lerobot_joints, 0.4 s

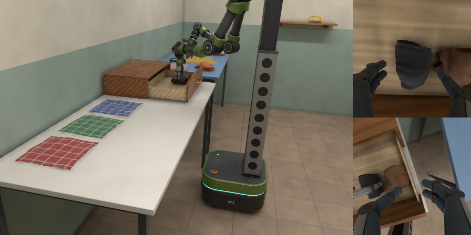R joints 29 3 111 44 -111 89, 473 -349 207, 17 -4 -98, -24 -97 0, 41, tips 0 -29 145, 12 28 146, -12 28 146. L joints -36 22 66 36 -68 114, 500 -153 87, 1 0 -100, -7 -100 0, 105, tips 0 62 146, 12 -60 147, -12 -60 147. Torso joints 751. Base. Camera 0 2062 642, 21 -91 -37, -97 -24 3
{"right_j1.pos": 29.0, "right_j2.pos": 3.0, "right_j3.pos": 111.5, "right_j4.pos": 44.4, "right_j5.pos": -110.5, "right_j6.pos": 88.6, "right_grip.pos": 32, "right_thumb_x.pos": 0.0, "right_thumb_y.pos": -29.5, "right_thumb_z.pos": 145.2, "right_index_x.pos": 11.5, "right_index_y.pos": 27.9, "right_index_z.pos": 146.4, "right_middle_x.pos": -11.5, "right_middle_y.pos": 28.4, "right_middle_z.pos": 146.3, "left_j1.pos": -35.7, "left_j2.pos": 22.4, "left_j3.pos": 65.6, "left_j4.pos": 35.6, "left_j5.pos": -68.3, "left_j6.pos": 113.7, "left_grip.pos": 83, "left_thumb_x.pos": 0.0, "left_thumb_y.pos": 61.8, "left_thumb_z.pos": 145.7, "left_index_x.pos": 11.5, "left_index_y.pos": -60.5, "left_index_z.pos": 146.6, "left_middle_x.pos": -11.5, "left_middle_y.pos": -60.5, "left_middle_z.pos": 147.0, "t1.pos": 751.4, "forward.pos": 0.0, "left.pos": 0.0, "turn_left.pos": 0.0}

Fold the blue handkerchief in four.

{"right_j1.pos": 29.0, "right_j2.pos": 3.0, "right_j3.pos": 111.5, "right_j4.pos": 44.4, "right_j5.pos": -110.5, "right_j6.pos": 88.6, "right_grip.pos": 32, "right_thumb_x.pos": 0.0, "right_thumb_y.pos": -29.5, "right_thumb_z.pos": 145.2, "right_index_x.pos": 11.5, "right_index_y.pos": 27.8, "right_index_z.pos": 146.5, "right_middle_x.pos": -11.5, "right_middle_y.pos": 28.3, "right_middle_z.pos": 146.4, "left_j1.pos": -35.5, "left_j2.pos": 21.4, "left_j3.pos": 73.5, "left_j4.pos": 34.3, "left_j5.pos": -74.2, "left_j6.pos": 117.7, "left_grip.pos": 84, "left_thumb_x.pos": 0.0, "left_thumb_y.pos": 62.0, "left_thumb_z.pos": 145.6, "left_index_x.pos": 11.5, "left_index_y.pos": -60.8, "left_index_z.pos": 146.6, "left_middle_x.pos": -11.5, "left_middle_y.pos": -60.8, "left_middle_z.pos": 147.0, "t1.pos": 751.4, "forward.pos": 0.0, "left.pos": -0.1, "turn_left.pos": 0.0}
